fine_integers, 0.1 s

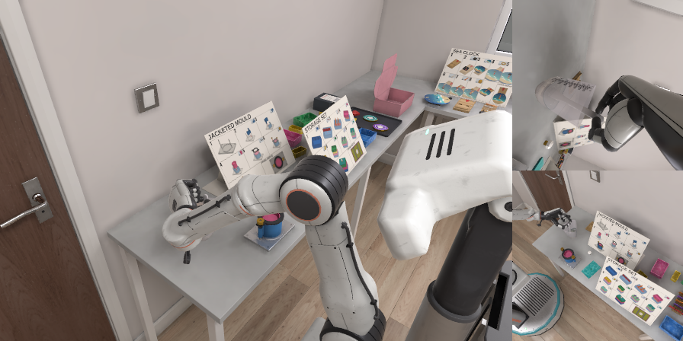R 654 -161 146, 5 -94 -34, 100 6 0, 0, tips 25 50 155, 26 80 157, 9 64 89, -14 61 80, -31 59 72. Base. Camera -30 474 879, 50 -66 -56, -80 -61 1
65445,-16084,14570,14106,14984,-9881,48,2498,4999,15474,2585,7950,15670,933,6403,8944,-1417,6098,7960,-3105,5885,7233,0,0,0

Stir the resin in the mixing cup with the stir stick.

66056,-15962,14592,14108,14991,-9879,0,2581,6085,14964,2787,6902,15116,936,6363,8881,-1438,6137,7927,-3031,5849,7281,0,1,1
